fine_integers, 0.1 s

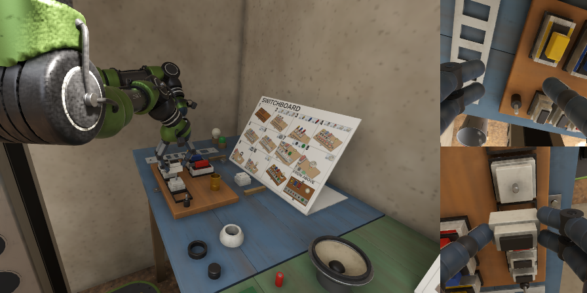R 294 17 911, -2 11 -99, -100 9 3, 37, tips 0 -26 144, 12 28 147, -12 28 146. L 382 200 937, 0 0 -100, 11 -99 0, 51, tips 0 35 145, 12 -33 147, -12 -33 147. Base. Camera 73 -599 1226, 49 79 -36, 85 -52 3
29434,1689,91143,-20733,22693,1463,3737,0,-2618,14388,1152,2838,14650,-1151,2820,14633,38167,20033,93669,31340,1683,-45,5091,0,3478,14542,1151,-3325,14670,-1151,-3321,14663,0,0,0

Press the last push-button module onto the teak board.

29169,3163,88330,-20820,22643,1621,2243,0,100,13245,1151,251,13762,-1152,339,13752,38167,20041,93663,31337,1683,-46,5112,0,3497,14542,1152,-3254,14658,-1151,-3250,14651,14,-11,-1
